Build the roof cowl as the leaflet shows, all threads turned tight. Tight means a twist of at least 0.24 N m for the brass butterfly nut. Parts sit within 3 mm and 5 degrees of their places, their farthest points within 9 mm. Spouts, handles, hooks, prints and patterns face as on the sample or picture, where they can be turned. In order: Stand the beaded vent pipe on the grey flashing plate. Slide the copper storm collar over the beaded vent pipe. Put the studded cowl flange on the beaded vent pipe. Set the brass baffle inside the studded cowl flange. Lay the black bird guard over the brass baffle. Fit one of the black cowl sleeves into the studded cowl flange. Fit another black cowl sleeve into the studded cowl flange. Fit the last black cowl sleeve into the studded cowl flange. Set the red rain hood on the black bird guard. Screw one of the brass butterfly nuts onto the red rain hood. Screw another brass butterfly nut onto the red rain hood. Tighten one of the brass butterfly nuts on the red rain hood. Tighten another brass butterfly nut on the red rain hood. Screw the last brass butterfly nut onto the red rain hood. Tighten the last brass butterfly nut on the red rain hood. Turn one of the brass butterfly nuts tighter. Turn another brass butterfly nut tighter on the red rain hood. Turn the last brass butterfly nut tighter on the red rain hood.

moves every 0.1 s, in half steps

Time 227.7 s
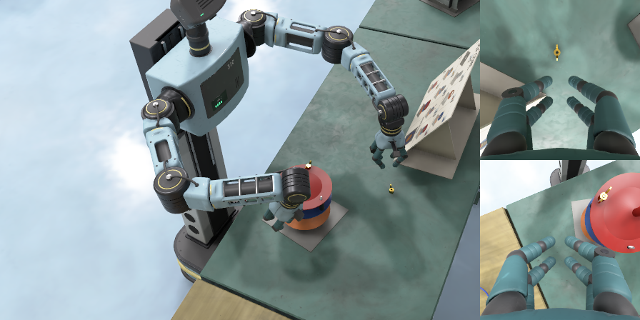C547 R489819478477594526575500566013t518486631i519515631m481515631r481485631e425774474 L573847546500600500400500495022t519520631i519481631m481481631r481519631e540784616

B525476501
B513488500
hold
hold
L497500506500500500500
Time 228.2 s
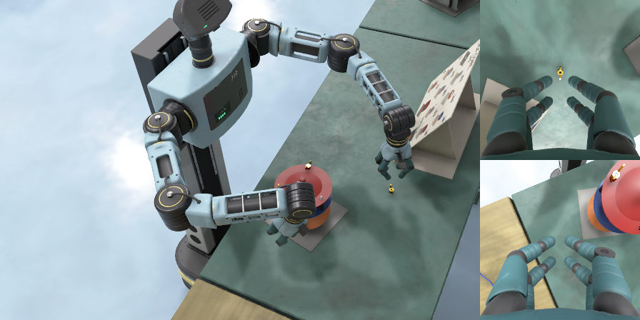C547 R490818471478594526575500566013t518486631i519515631m481515631r481485631e426774465 L574846539500600499400500495022t519520631i519481631m481481631r481519631e542784609

L498502496
hold
hold
hold
hold
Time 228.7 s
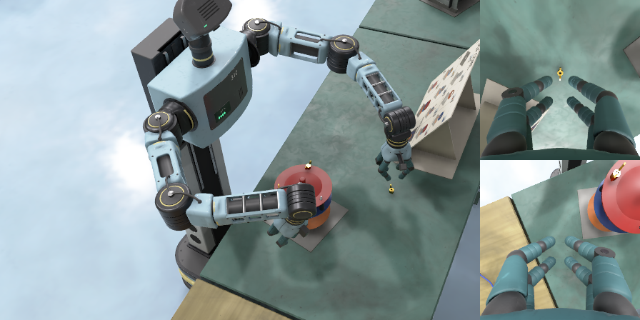C547 R490819470477594526575500566013t518486631i519515631m481515631r481485631e426774465 L574847538500600500400500495022t519520631i519481631m481481631r481519631e542784608

hold
hold
hold
hold
L498506502
